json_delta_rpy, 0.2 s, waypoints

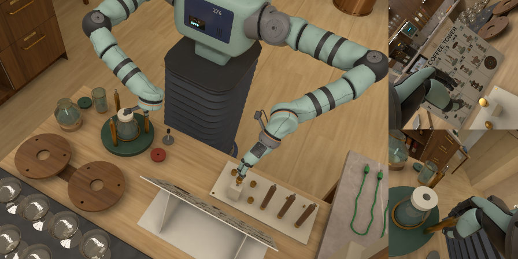R 357 -72 151, -1 2 -100, -73 -68 0, 24, tips 12 21 104, 18 57 105, 3 57 105. L 421 358 230, 0 0 -100, -98 21 0, 30, tips 10 -18 104, 17 -61 106, 3 -61 105. Base. Camera 1004 438 1115, -56 -26 -79, -51 85 8

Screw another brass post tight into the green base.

{"right": {"position": {"x": 1.8, "y": 0.7, "z": -0.3}, "rotation": {"roll": -0.9, "pitch": -0.6, "yaw": 50.8}, "grip": 0.30, "thumb": {"thumb_x": 0.1, "thumb_y": -0.1, "thumb_z": 0.0}, "index": {"index_x": 0.0, "index_y": 1.0, "index_z": 0.0}, "middle": {"middle_x": 0.0, "middle_y": 1.1, "middle_z": -0.1}}, "left": {"position": {"x": -0.1, "y": 0.0, "z": 0.1}, "rotation": {"roll": 0.1, "pitch": 0.3, "yaw": 0.0}, "thumb": {"thumb_x": 0.1, "thumb_y": 0.0, "thumb_z": 0.1}, "middle": {"middle_x": 0.9, "middle_y": -0.3, "middle_z": 0.6}}, "base": {"forward": -0.5, "left": 0.6, "turn_left": 0.1}}
